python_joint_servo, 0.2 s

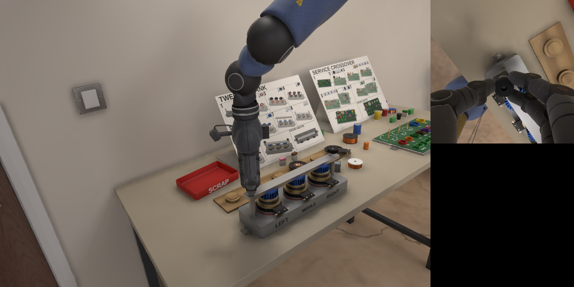R joints 140 -8 -139 99 -28 41 -116, 715 157 998, 0 0 -100, 70 -72 0, 16, tips 0 -20 175, 15 18 177, -15 19 177. Torso joints 581. Base. Camera 296 594 1382, 71 -58 -40, -66 -74 -11
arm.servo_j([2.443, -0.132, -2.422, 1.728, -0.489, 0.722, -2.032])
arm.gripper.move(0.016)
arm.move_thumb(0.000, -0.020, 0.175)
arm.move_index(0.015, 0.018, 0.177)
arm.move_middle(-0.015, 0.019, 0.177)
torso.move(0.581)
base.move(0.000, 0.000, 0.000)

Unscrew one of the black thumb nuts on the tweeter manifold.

arm.servo_j([2.483, -0.174, -2.492, 1.735, -0.366, 0.738, -2.428])
arm.gripper.move(0.001)
arm.move_thumb(0.000, 0.015, 0.156)
arm.move_index(0.015, -0.008, 0.165)
arm.move_middle(-0.015, -0.009, 0.165)
